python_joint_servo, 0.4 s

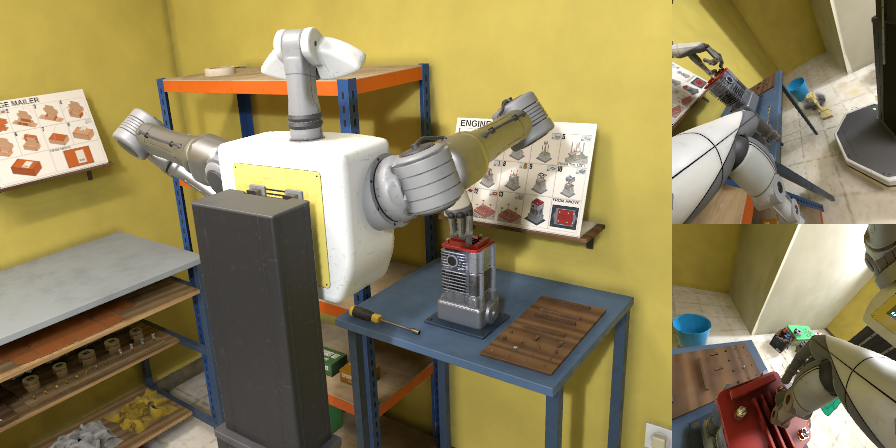R joints 96 24 -106 67 -60 102 21, 553 -63 241, 3 -10 -99, -83 -56 3, 5, tips 17 35 122, 18 67 124, 7 47 80, -11 43 71. L joints 17 102 -67 141 80 -16 -36, 311 360 116, 0 0 -100, -30 95 0, 74, tips 9 10 133, 16 -112 134, 6 -47 81, -11 -43 72. Torso joints 875. Base. Camera -827 -788 817, 73 61 -31, 62 -78 -8
right.servo_j([1.671, 0.428, -1.856, 1.173, -1.045, 1.773, 0.368])
right.gripper.move(0.005)
right.move_thumb(0.017, 0.035, 0.122)
right.move_index(0.018, 0.067, 0.124)
right.move_middle(0.007, 0.047, 0.080)
right.move_ring(-0.011, 0.043, 0.071)
left.servo_j([0.295, 1.780, -1.171, 2.462, 1.401, -0.275, -0.622])
left.gripper.move(0.074)
left.move_thumb(0.009, 0.010, 0.133)
left.move_index(0.016, -0.112, 0.134)
left.move_middle(0.006, -0.047, 0.081)
left.move_ring(-0.011, -0.043, 0.072)
torso.move(0.875)
base.move(0.000, 0.000, 0.000)

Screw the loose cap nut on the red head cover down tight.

right.servo_j([1.795, 0.379, -1.912, 1.400, -1.387, 1.742, -0.189])
right.gripper.move(0.006)
right.move_index(0.019, 0.066, 0.124)
left.servo_j([0.296, 1.781, -1.170, 2.464, 1.404, -0.275, -0.622])
left.move_index(0.017, -0.113, 0.134)
torso.move(0.874)
